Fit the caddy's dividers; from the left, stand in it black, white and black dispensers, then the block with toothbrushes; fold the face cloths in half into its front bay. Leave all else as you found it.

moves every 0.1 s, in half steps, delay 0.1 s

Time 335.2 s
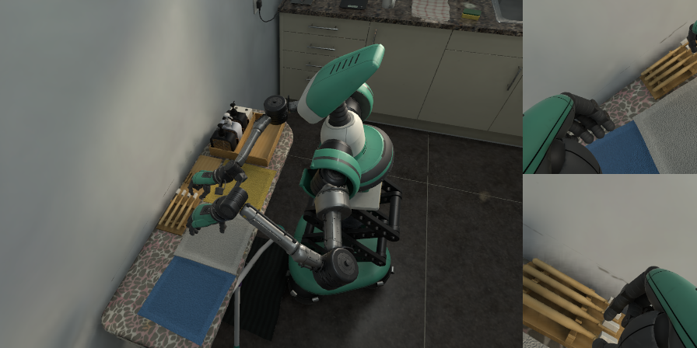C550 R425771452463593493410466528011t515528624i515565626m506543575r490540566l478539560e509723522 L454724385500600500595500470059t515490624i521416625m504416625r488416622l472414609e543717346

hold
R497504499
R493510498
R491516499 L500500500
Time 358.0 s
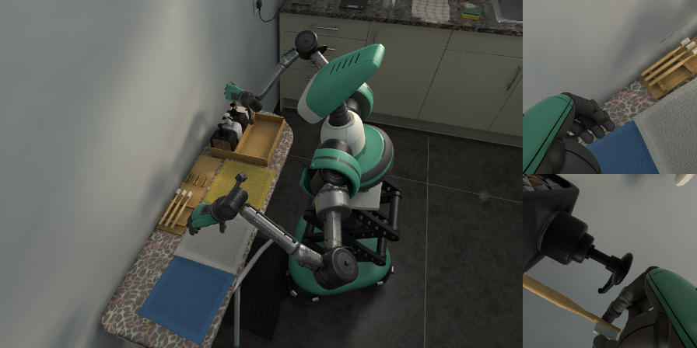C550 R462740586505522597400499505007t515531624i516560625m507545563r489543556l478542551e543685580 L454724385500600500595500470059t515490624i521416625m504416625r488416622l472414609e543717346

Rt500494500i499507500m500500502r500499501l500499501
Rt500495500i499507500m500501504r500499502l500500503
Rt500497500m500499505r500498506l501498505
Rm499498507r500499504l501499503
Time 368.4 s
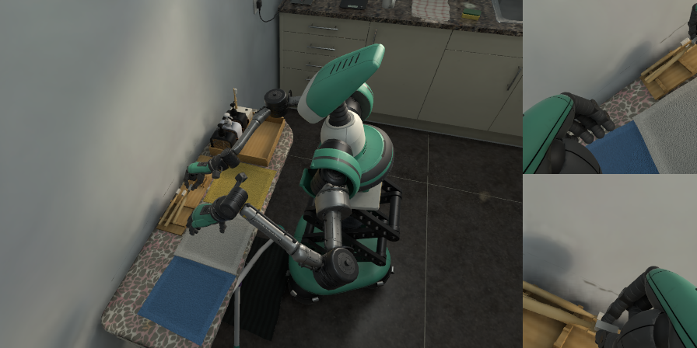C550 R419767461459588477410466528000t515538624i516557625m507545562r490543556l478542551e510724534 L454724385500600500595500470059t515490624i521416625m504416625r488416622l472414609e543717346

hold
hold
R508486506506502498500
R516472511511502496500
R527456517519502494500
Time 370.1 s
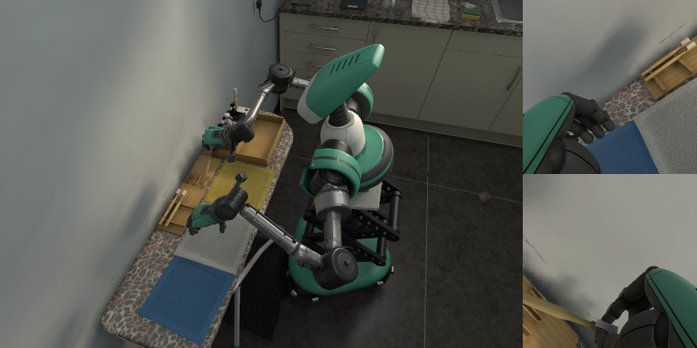C550 R445735484481590538405473515000t516538624i516557625m507545562r490543556l478542551e512696540 L454724385500600501595500470059t515490624i521416625m504416625r488416622l472414609e543717346

R544472557534504487500e521446514 Le500502500
R545472559534504487500e530428509
R545472559534506487500e535424505
R545474559534506487500e540426501
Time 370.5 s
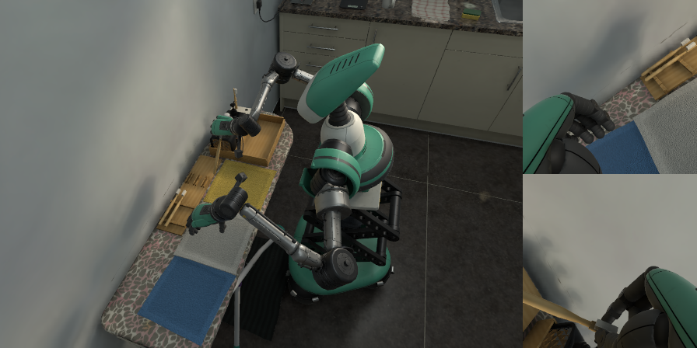C550 R455729498491579561403479512000t516538624i516557625m507545562r490543556l478542551e519682544 L454724385500600501595500470059t515490624i521416625m504416625r488416622l472414609e543718346

R545472559534504487500e544428498
R544476561532504487500e538448506
R541478566530506488500
R537486572526504489500
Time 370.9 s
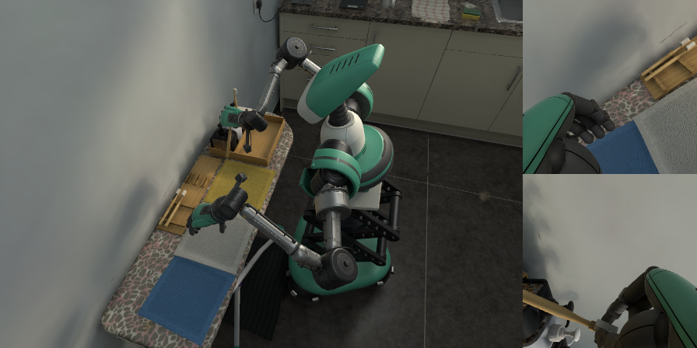C550 R464723510498565576402484511000t516538624i516557625m507545562r490543556l478542551e525672544 L454724385500600501595500470059t515490624i521416625m504416625r488416622l472414609e543718346

R534490577521502493500t501511497e539472534
R531494582517502494500e547466533
R532496584517504494500
R530500585516504492500
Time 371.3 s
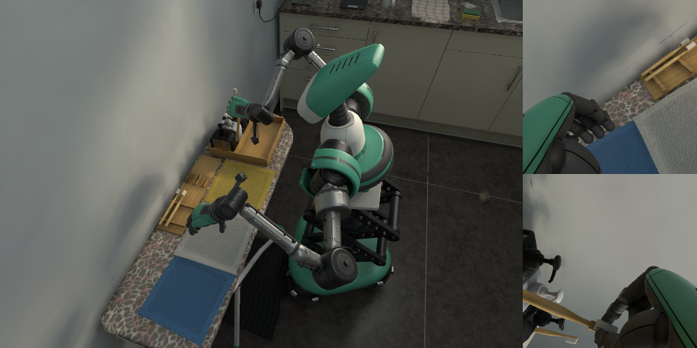C550 R472721528503551586401489510000t516538624i516557625m507545562r490543556l478542551e536665553 L454724385500600501595500470059t515490624i521416625m504416625r488416622l472414609e543718346

R528502585516504492500
R526500586517502494500
R526500586517502494500e541508554
R522500585517502494500e540512552
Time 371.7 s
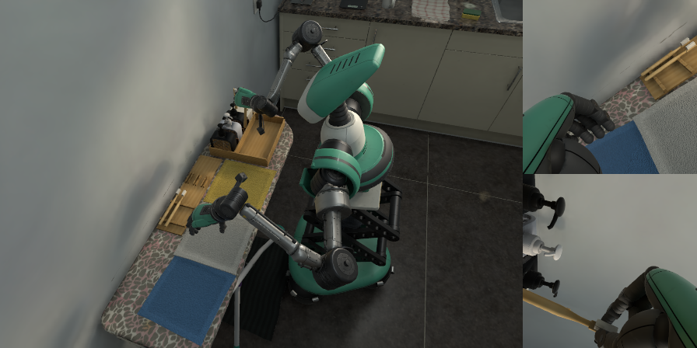C550 R478721544507541591401492511000t516538625i516557625m507545562r490543556l478542551e542665561 L454724385500600501595500470059t515490624i521416625m504416625r488416622l472414609e543718346

R514502586515502493500
R501502586509502497500e539518548
R492506583e534536558
R481510576e525544555
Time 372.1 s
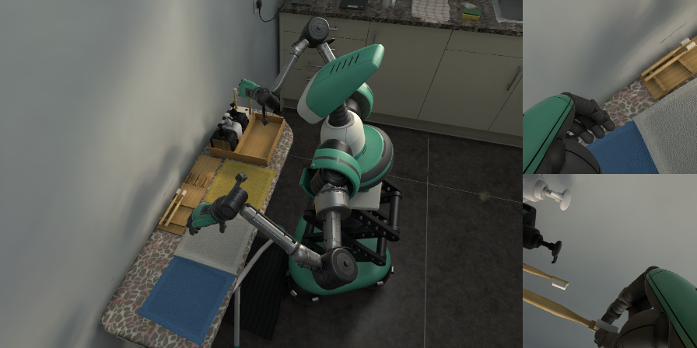C550 R481721563509532594401494512000t516538625i516557625m507545562r490543556l478542551e550668571 L454724385500600501595500470059t515490624i521416625m504416625r488416622l472414609e543718346

R474514568e515548546
R471518547e502536527
R473518528
R482510510
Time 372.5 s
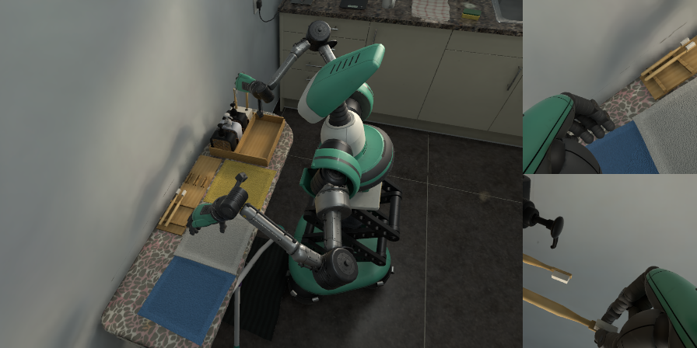C550 R475724577510532594401494512000t516538625i516557625m507545562r490543556l478542551e553677581 L454724385500600500595500470059t515490624i521416625m504416625r488416622l472414609e543718346

hold
hold
hold
R499502504499500496500
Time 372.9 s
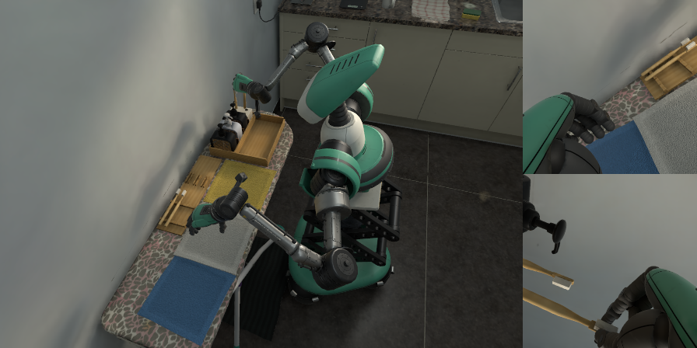C550 R474725578509532594401494512000t516538625i516557625m507545562r490543556l478542551e553677581 L454724385500600500595500470059t515490624i521416625m504416625r488416622l472414609e543718346

R498506507497500492500
R497506509496500493500
R499508509496500493500t500511496
R499510504
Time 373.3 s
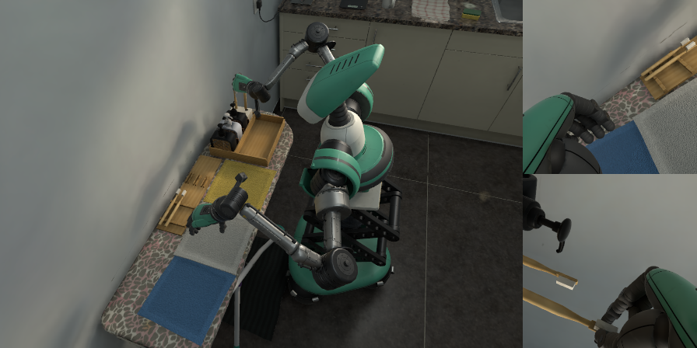C550 R473726579511533594401498512000t516538625i516557625m507545562r490543556l478542551e553678581 L454724385500600500595500470059t515490624i521416625m504416625r488416622l472414609e543718346

R500512500
R500518500
R500524500
R500534500
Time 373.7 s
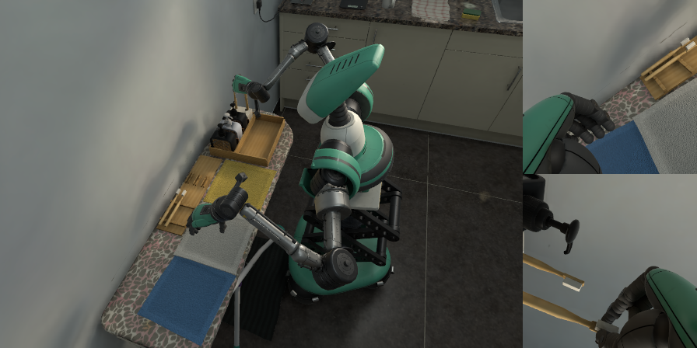C550 R473729580511533594401500512000t513538624i516557625m507545562r490543556l478542551e552679581 L454724385500600501595500470059t515490624i521416625m504416625r488416622l472414609e543718346

R501536502
R501534502
R502530499i501494498
R499528498t501498502i499504502m500498512r500497510l501497509
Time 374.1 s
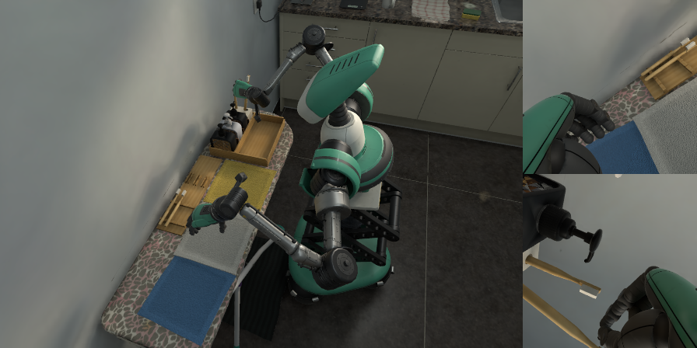C550 R473736580511533594401500512000t514542623i517553624m507545562r490543556l478542551e550681581 L454724385500600500595500470059t515490624i521416625m504416625r488416622l472414609e543718346

R500526500t501500502i500501502
R500522500t501501501i500499501
R500516500i500496500l500500502
R500510500t500504499i500497499
